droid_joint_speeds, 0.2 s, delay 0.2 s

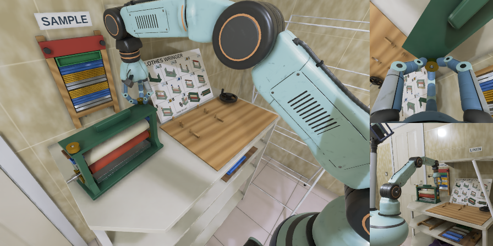R joints -12 41 49 -8 82 -8, 621 99 204, 2 -10 -99, 93 36 -1, 22, tips 0 -18 146, 16 11 145, -16 9 146. Torso joints 266. Base. Camera 102 371 524, 57 -56 -60, -68 -73 3

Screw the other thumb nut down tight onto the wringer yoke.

[0.01, -0.04, 0.07, 0.04, -0.06, 0.98, 0.95, 0.000, 0.000, 0.000, 0.000, 0.000, 0.000, 0.000, 0.000, 0.000, 0.000, 0.000, 0.000, 0.00]
